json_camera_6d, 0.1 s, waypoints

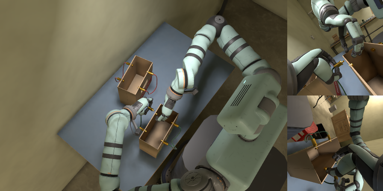R 74 74 1163, -33 28 90, -34 86 -39, 32, tips 13 17 104, 18 62 106, 3 62 105. L 25 51 1196, 39 18 90, -48 88 3, 2, tips 15 -28 90, 15 -47 91, 6 -38 53. Base. Camera 1310, 0 -39 -92
{"right": {"position": [0.074, 0.074, 1.163], "rotation": [0.884, 0.430, 0.186, -0.337, 0.859, -0.385], "gripper": 0.032, "thumb": [0.013, 0.017, 0.104], "index": [0.018, 0.062, 0.106], "middle": [0.003, 0.062, 0.105]}, "left": {"position": [0.025, 0.051, 1.196], "rotation": [0.786, 0.444, -0.430, -0.479, 0.877, 0.029], "gripper": 0.002, "thumb": [0.015, -0.028, 0.090], "index": [0.015, -0.047, 0.091], "middle": [0.006, -0.038, 0.053]}, "base": [0.000, 0.000, 0.000]}

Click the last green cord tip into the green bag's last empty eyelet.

{"right": {"position": [0.074, 0.078, 1.172], "rotation": [0.884, 0.430, 0.186, -0.337, 0.859, -0.386], "gripper": 0.032, "thumb": [0.012, 0.016, 0.105], "index": [0.018, 0.062, 0.106], "middle": [0.003, 0.062, 0.106]}, "left": {"position": [0.025, 0.052, 1.199], "rotation": [0.776, 0.442, -0.449, -0.479, 0.877, 0.037], "gripper": 0.001, "thumb": [0.016, -0.035, 0.087], "index": [0.017, -0.040, 0.087], "middle": [0.006, -0.037, 0.053]}, "base": [0.000, 0.000, 0.000]}
